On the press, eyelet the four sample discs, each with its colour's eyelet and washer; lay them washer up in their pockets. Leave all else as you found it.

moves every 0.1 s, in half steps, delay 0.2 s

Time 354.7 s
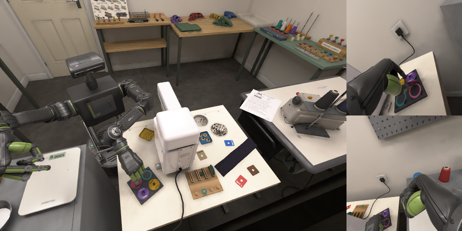C547 R415605298578563503503502400000t521544580i517548625m506544574r490540566l478539560e328626351 L466671313524593472440537571007t515469625i516438625m507456572r490459564l478460557e466650416

L491502512l500501501
L489508516
L489514516
L491514515
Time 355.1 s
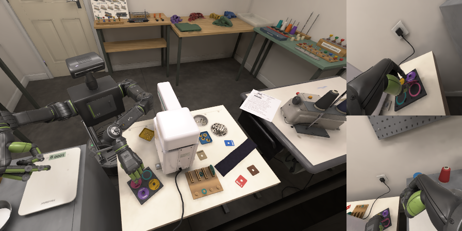C547 R415605298578563503503502400000t521544580i517548625m506544574r490540566l478539560e328626351 L465671315524593472440537571006t515468625i516438625m507456574r490460566l479460559e467649417

L492516514
L493516511e506498506
L492516510e505500504
L494512509
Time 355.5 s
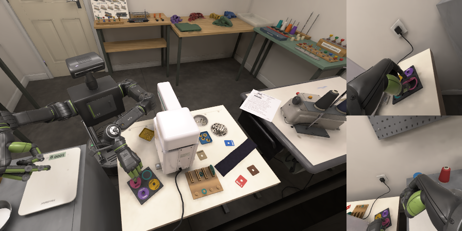C547 R415605298578563503503502400000t521544580i517548625m506544574r490540566l478539560e328626351 L463675317525593472440538570006t515468625i516438625m507456574r490460566l478461559e469651418

L495508510
L496502509
L499498503
L505498497
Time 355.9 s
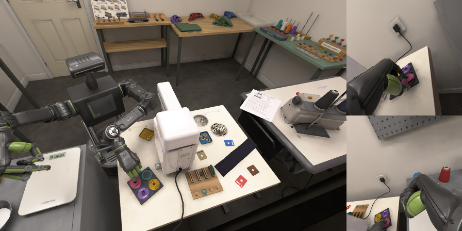C547 R415605298578563503503502400000t521544580i517548625m506544574r490540566l478539560e328626351 L462678319525593472440537570006t515468625i516438625m507456574r490460566l478461559e470651419

L509498492
L509498492
L506496494
hold
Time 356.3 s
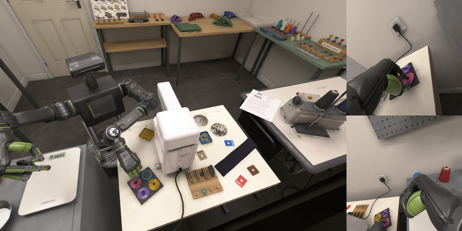C547 R415605298578563503503502400000t521544580i517548625m506544574r490540566l478539560e328626351 L462678318524593472440537571006t515468625i516438625m507456574r490460566l478461559e470651418

L498488504
L495476508
L493456511
L492446514
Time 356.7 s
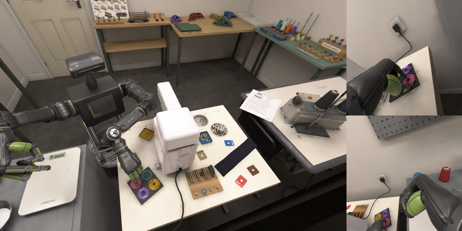C547 R415605298578563503503502400000t521544580i517548625m506544574r490540566l478539560e328626351 L463677317524593472440537571006t515468625i516438625m507456574r490460566l478461559e469651418

L495460510
hold
hold
hold
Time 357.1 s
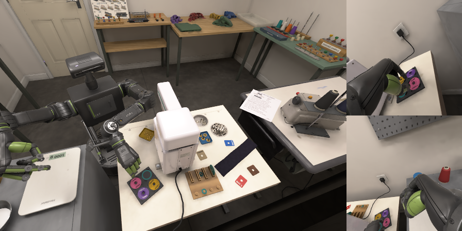C547 R415605298578563503503502400000t521544580i517548625m506544574r490540566l478539560e328626351 L461668319524593472440537571006t515468625i516438625m507456574r490460566l478461559e468647419

Li500499500
Lt515494499i499489501m499501504r500500501
Lt538479491i498458498m498491530r500502515l501501506
Lt548461476i505439487m496449551r497477547l497492530
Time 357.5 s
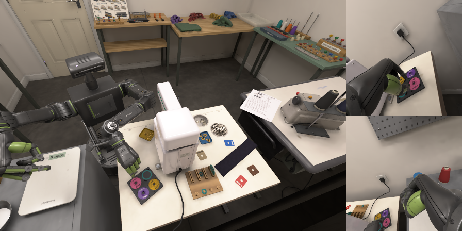C547 R415605298578563503503502400000t521544580i517548625m506544574r490540566l478539560e328626351 L461669319524593472440537571006t515468625i516438625m507456575r490460566l478461559e468647419

Lt535449462i508436473m496404531r492426548l488457544
Lt504446456i508462478m498406499r493396512l478424523
Lt494466470i508483486m502444479l483427495
Lt489484487i505495495m503482487r500473487l494467489
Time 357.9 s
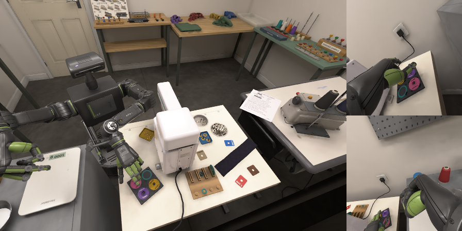C547 R415605298578563503503502400000t521544580i517548625m506544574r490540566l478539560e328626351 L461669319524593472440537571031t569423595i520369609m502385626r485414621l470439602e468647419

Lt494499502i500508507m501499499r501498498l500491493
Lt496513510i492537524m499537518r501522513l502507505
Lt490527513i490570526m500586506r504570510l507538512
Lt479540508i494577514m502594470r506593476l515571492
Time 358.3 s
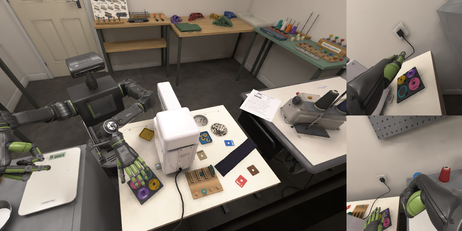C547 R415605298578563503503502400000t521544580i517548625m506544574r490540566l478539560e328626351 L461669319524593472440537571024t558399576i525365606m504354609r483363605l459385592e468647419

Lt469545496i500555501m503562452r506570451l515565466
Lt476530495i502528495r503527454l518532458
Lt487517497i501508498m501503488l507506477
Lt494505498i500503499m500501494r500500494l501501492
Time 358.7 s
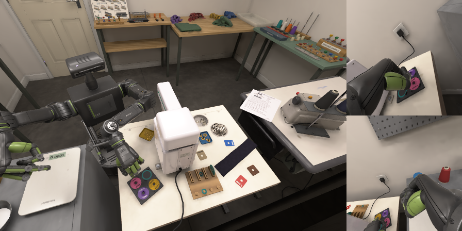C547 R415605298578563503503502400000t521544580i517548625m506544574r490540566l478539560e328626351 L461669319524593472440537571000t532444584i517447626m506455584r490459578l476459576e468647419

Lt498502499m500500496l500500496e497492502
Lt498502499e493474507
Lt499501499e489460512
Lt499500499e484456512
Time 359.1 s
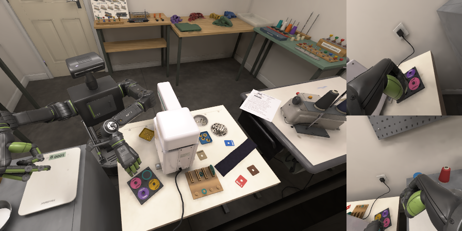C547 R415605298578563503503502400000t521544580i517548625m506544574r490540566l478539560e328626351 L461669319524593472440537571000t524455581i517452625m506456575r490460567l478462560e468647419

L500498504t499500499e481456512
L502498503e479456511
L502498503t499500500e474458511
L502498503t499500500e472462508
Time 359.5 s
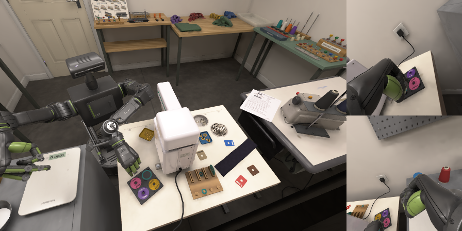C547 R415605298578563503503502400000t521544580i517548625m506544574r490540566l478539560e328626351 L461668319524593471440538571000t522456580i517453624m506456574r490460567l477461560e465637422

L502498503e480474505
hold
hold
hold
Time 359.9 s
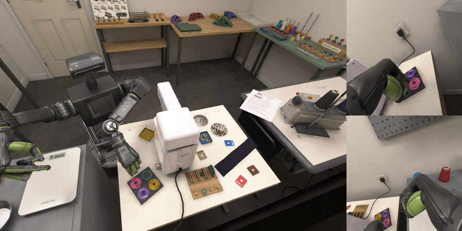C547 R415605298578563503503502400000t521544580i517548625m506544574r490540566l478539560e328626351 L461668319524593471440538571000t521456580i517453624m506456574r490460567l477461560e460629424

L500486519498498504500
L497472537496498509500
L495456560492498514500
L493448575490498518500
